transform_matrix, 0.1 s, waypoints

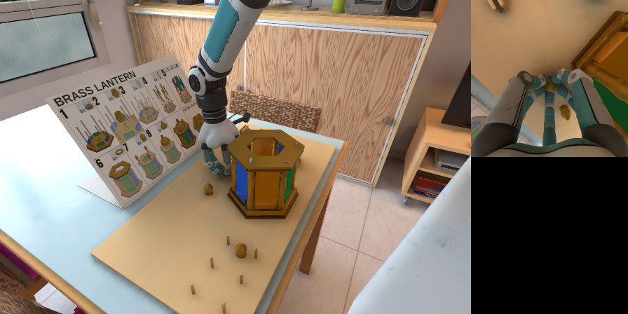R 622 -24 32, -13 -6 -99, -55 84 2, 19, tips 0 -16 147, 19 -6 146, 12 17 146, -10 13 147, -14 -5 146. Camera 146 329 488, 63 -52 -58, -64 -77 -1
matrix: -0.829 -0.545 -0.127 0.622 -0.543 0.838 -0.056 -0.024 0.137 0.022 -0.990 0.032; gripper: 0.019; thumb: 0.000 -0.016 0.147; index: 0.019 -0.006 0.146; middle: 0.012 0.017 0.146; ring: -0.010 0.013 0.147; little: -0.014 -0.005 0.146

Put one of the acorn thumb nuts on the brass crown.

matrix: -0.829 -0.545 -0.127 0.623 -0.543 0.838 -0.057 -0.024 0.137 0.022 -0.990 0.040; gripper: 0.004; thumb: 0.000 -0.009 0.143; index: 0.011 -0.004 0.142; middle: 0.007 0.009 0.142; ring: -0.004 0.005 0.142; little: -0.008 -0.003 0.143
